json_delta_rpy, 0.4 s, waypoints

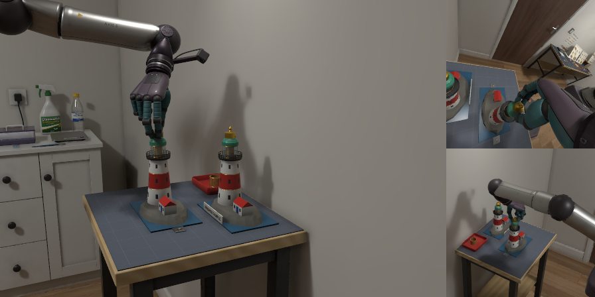R 614 39 188, 1 0 -100, -49 -87 -1, 18, tips 10 31 124, 24 63 125, 6 64 125, -10 43 55, -22 42 51. Base. Camera 469 -854 346, 31 92 -22, 95 -32 1

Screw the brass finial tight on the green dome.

{"arm": {"position": {"x": 0.0, "y": -0.2, "z": 0.3}, "rotation": {"roll": -0.1, "pitch": 0.7, "yaw": 8.6}, "grip": 0.29, "thumb": {"thumb_x": -0.1, "thumb_y": -6.5, "thumb_z": 0.2}, "index": {"index_x": 0.1, "index_y": 5.4, "index_z": 0.2}, "middle": {"middle_x": 0.0, "middle_y": 4.6, "middle_z": 0.3}, "ring": {"ring_x": -0.1, "ring_y": 0.3, "ring_z": -0.2}, "little": {"little_x": 0.4, "little_y": 0.0, "little_z": 0.0}}, "base": {"forward": -0.1, "left": -0.1, "turn_left": 0.0}}
